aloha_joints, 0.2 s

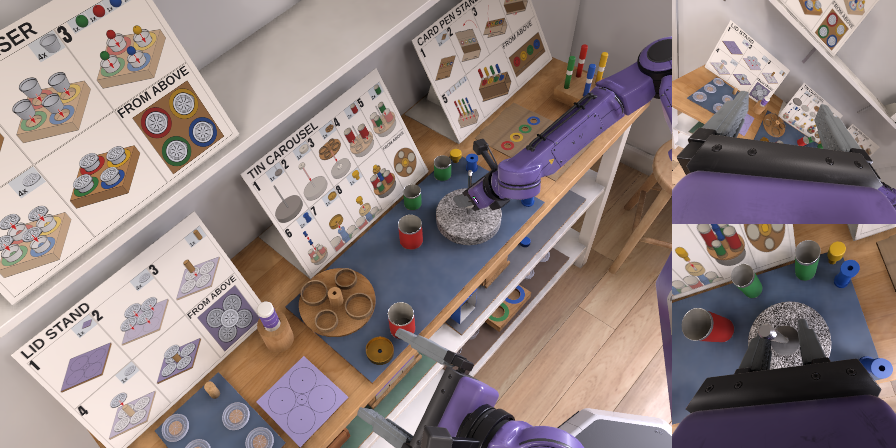R joints 126 86 32 128 12 84 72, 464 -425 94, 48 -40 -78, -64 -77 0, 39. L joints 152 77 57 130 69 41 55, 519 183 478, 83 -49 -26, -35 -83 44, 94. Torso joints 756. Camera 423 466 1173, 24 -57 -79, -97 -20 -15
[2.650, 1.345, 0.996, 2.266, 1.198, 0.723, 0.952, 1.00, 2.191, 1.508, 0.562, 2.234, 0.216, 1.462, 1.256, 0.41, 0.756]

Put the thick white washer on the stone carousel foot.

[2.649, 1.345, 0.996, 2.266, 1.199, 0.722, 0.952, 1.00, 2.121, 1.442, 0.530, 2.194, 0.193, 1.378, 1.385, 0.30, 0.756]
